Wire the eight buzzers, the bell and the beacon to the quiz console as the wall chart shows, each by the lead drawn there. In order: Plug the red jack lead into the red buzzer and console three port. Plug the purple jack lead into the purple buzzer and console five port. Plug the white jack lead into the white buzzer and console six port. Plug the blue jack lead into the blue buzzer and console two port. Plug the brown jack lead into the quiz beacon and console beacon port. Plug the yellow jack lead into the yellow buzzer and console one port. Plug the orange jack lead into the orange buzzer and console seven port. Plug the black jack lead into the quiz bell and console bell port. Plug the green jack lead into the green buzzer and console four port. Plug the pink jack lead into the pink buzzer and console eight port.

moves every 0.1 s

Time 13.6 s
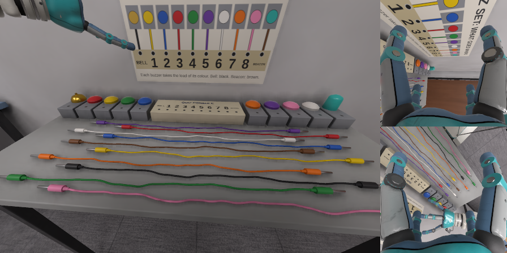C535 R486458297500600500400500499126t500427623i572500623m500572623r428500623e551437292 L457495355568515572461425553126t500573623i573500623m500427623r427500623e368476267 E500535

L486548528479471502500e516503519
L486551519476473505500e518498521
L487550511475474508500e521494523
L491546502475477511500e522490523
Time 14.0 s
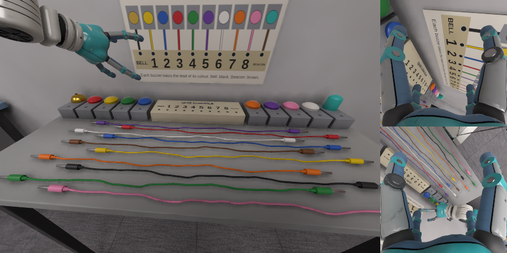C535 R486459297500600500400500499126t500427623i572500623m500572623r428500623e551437292 L450518363535547581444441558126t500573623i573500623m500427623r427500623e375476276 E500535

L494539493475480512500e527487525
L495532486475482513500e527485523
L496523481477485515500e526482520
L497516477478488515500e526481518
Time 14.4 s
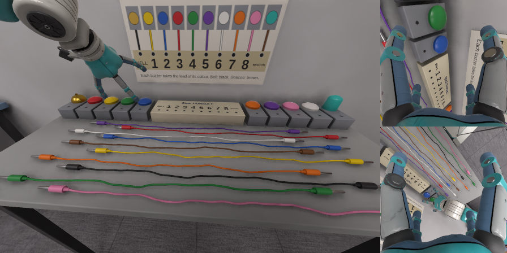C535 R486459297500600500400500499126t500427623i572500623m500572623r428500623e551437292 L448533357504577564440451563126t500573623i573500623m500427623r427500623e386470286 E500535

L496510475480489515500e526480516
L495505473480490516500e526481515
L494499473482492516500e525480511
L494495473483493515500e523481509
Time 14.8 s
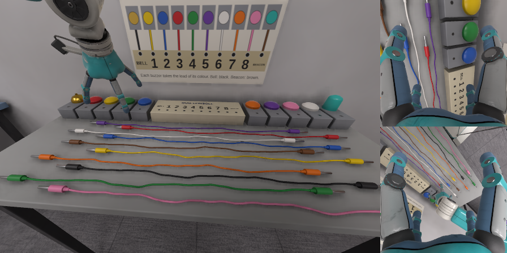C535 R486459297500600500400500499126t500427623i572500623m500572623r428500623e551437292 L445535345477589539442455568126t500573623i573500623m500427623r427500623e397461291 E500535

L494492474484493514500e521483507
L494489476486494514500e521484506
L494488477488494513500e520485505
L495487479489495512500e516487503
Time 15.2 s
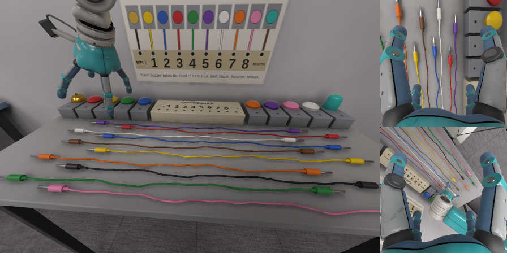C535 R486458297500600500400500499126t500427623i572500623m500572623r428500623e551437292 L442531334457589518444458571126t500573623i573500623m500427623r427500623e405454294 E500535

L495487482490496510500e513489502
L496488484492496508500e513490502
L497490487494497507500e511491501
L498491490495498506500e509494501
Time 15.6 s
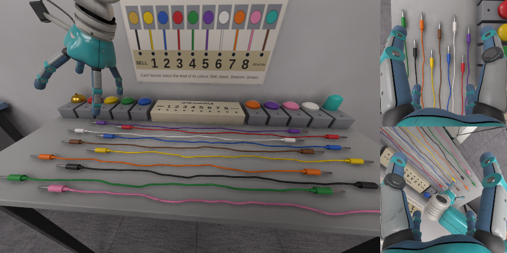C535 R486458297500600500400500499126t500427623i572500623m500572623r428500623e551437292 L440526328446584506445460573126t500573623i573500623m500427623r427500623e411449295 E500535

L498493493496499504500
L499495496498499502500
hold
hold
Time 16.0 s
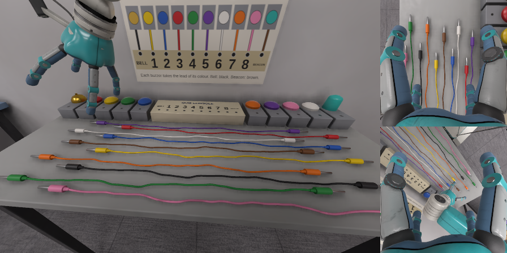C535 R486459297500600500400500499126t500427623i572500623m500572623r428500623e551437292 L440525326444583503445460574126t500573623i573500623m500427623r427500623e412448295 E500535

hold
hold
hold
L500497498
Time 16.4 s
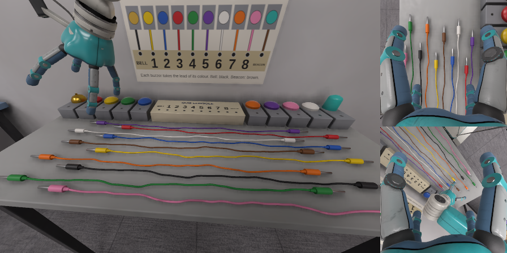C535 R486459297500600500400500499126t500427623i572500623m500572623r428500623e551437292 L440525326444583503445460574126t500573623i573500623m500427623r427500623e412448295 E500535

hold
hold
hold
R504501500500499500500t500508500i492500500m500492500r508500500 Lt500492500i492500500m500509500r508500500
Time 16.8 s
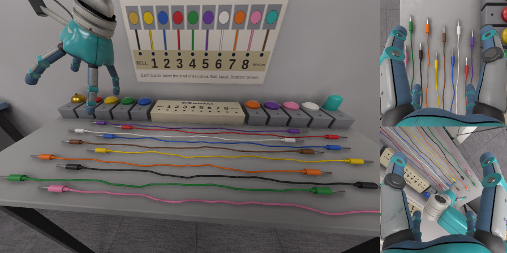C535 R486459297500600500400500499126t500428623i572500623m500572623r428500623e551437292 L440525326444583503445460574126t500572623i573500623m500427623r427500623e412448295 E500535

R509505501500499499500t500512500i488500500m500488500r512500500e510499502 L501500500t500488500i488500500m500512500r512500500
R515509503499498498500t500511500i489500500m500489500r511500500e517496502 L501501501t500489500i489500500m500511500r511500500
R521513505499496497500t500509499i490500499m500490499r510500499e524493501 L501502502t500491499i490500499m500510499r510500499
R527517507498495496500t500506500i490500500m500490500r510500500e530494501 L500502503t500494500i489500500m500511500r511500500
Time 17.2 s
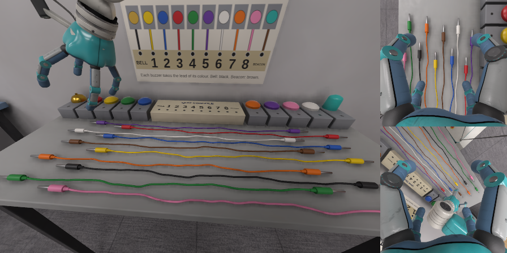C535 R494464299504600499400504495103t500442623i558500623m500558623r442500623e558436293 L440526327444583503445461574103t500558623i558500623m500442623r442500623e412449295 E500535

R531519508498495496500t500505500i489500500m500489500r511500500e532496501 L500502503t500495500i489500500m500511500r511500500
R533521508498494496500t500505500i488500500m500488500r512500500e532494499 L500502503t500495500i488500500m500512500r512500500
R534522508498494495500t500506500i489500500m500489500r511500500e531493497 L501503503t500494500i488500500m500512500r512500500
R533521508498494495500t500508500i489500500m500489500r511500500e528494496 L500503503500501500500t500492500i488500500m500512500r512500500
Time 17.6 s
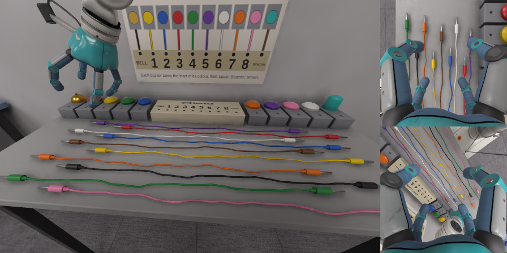C535 R508474303511599497402510486083t500448623i545500623m500545623r455500623e572433292 L440528329444583503445461574083t500552623i544500623m500456623r456500623e413450296 E500535

R533521508498494496500t500508500i488500500m500488500r512500500e526499497 L500503503t500492500i488500500m500512500r512500500
R534521509498495496500t500509500i488500500m500488500r512500500e525507500 L500503503t500491500i488500500m500512500r512500500
R534521509498495495500t500508500i488500500m500488500r512500500e523506499 L500503504t500492500i488500500m500512500r512500500
R533521508498494495500t500511500i487500500m500487500r513500500e521502497 L500503504t500488500i488500500m500512500r512500500
